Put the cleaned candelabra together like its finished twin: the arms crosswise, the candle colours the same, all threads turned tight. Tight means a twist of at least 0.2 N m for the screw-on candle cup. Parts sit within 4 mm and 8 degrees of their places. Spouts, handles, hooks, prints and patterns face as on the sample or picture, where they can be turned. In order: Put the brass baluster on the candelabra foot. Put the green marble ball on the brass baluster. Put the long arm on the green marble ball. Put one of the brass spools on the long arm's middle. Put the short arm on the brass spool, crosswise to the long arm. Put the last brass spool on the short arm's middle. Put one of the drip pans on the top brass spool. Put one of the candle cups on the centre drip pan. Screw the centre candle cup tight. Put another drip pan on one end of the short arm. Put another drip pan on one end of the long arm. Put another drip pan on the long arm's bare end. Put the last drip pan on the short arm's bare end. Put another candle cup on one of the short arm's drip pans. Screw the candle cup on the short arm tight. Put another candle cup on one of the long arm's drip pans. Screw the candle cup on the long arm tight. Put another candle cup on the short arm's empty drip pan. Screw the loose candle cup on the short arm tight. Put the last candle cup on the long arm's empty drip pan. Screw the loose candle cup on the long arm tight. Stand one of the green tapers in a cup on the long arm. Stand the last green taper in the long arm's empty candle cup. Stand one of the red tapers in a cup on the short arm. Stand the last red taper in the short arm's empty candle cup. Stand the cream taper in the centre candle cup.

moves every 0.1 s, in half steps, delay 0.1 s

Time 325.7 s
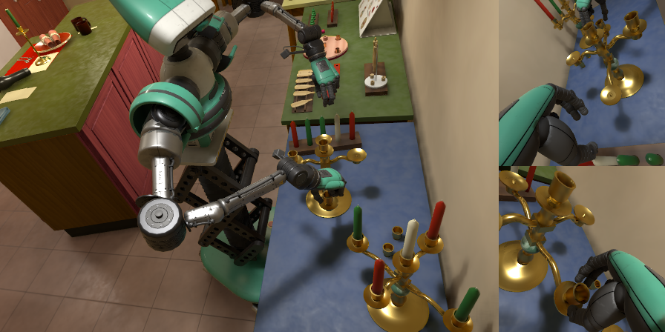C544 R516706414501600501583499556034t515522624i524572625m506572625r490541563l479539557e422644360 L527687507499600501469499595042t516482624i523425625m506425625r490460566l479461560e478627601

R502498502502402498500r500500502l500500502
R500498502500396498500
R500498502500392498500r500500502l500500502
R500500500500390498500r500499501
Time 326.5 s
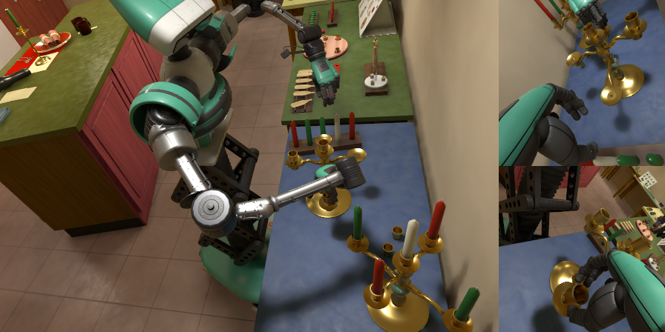C544 R516706414501600503455498589035t515522624i524572625m506573625r490540566l478539560e448653370 L527687507499600501469499595042t516482624i523425625m506425625r490460566l479461560e478626601

R500500500
hold
R498502498498500500500
hold
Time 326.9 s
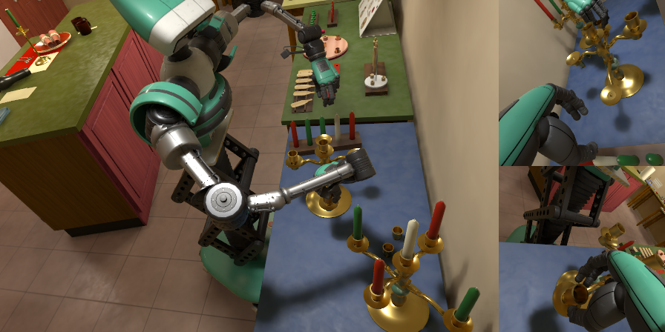C544 R516706414501600502438498578035t515522624i524572625m506573625r490540566l478539560e454653374 L527687507499600501469499595042t516482624i523425625m506425625r490460566l479461560e478626601

Rt500505500i500496500m501495500
R500498500500506500500t500510500i500491500m501490500
R500500500500512500500t500511500i500490500m500489500
R498502500500520500500t500499500i500501500m500501500
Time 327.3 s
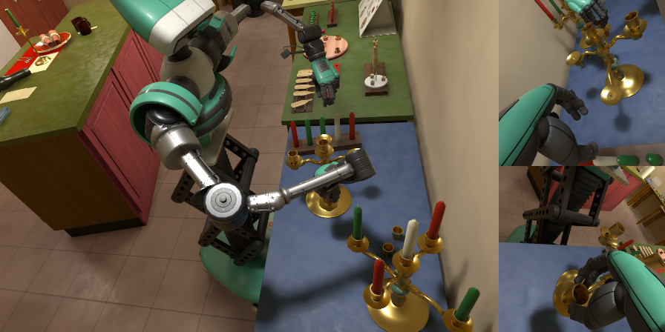C544 R516706414500600502439499580025t515526625i524567625m507566625r490540566l478539560e454653374 L527687507499600501469499595042t516482624i523425625m506425625r490460566l479461560e478626601

R498502500500540500500t500505498i499502499m499501499r500500499l501500499e470494479
R500502498500572502500t501511496i499500499m500499498r500500497l501500497
R500500498500598502500t501513496i499496499m500496498
R498500500502608502500r500500497l501500497
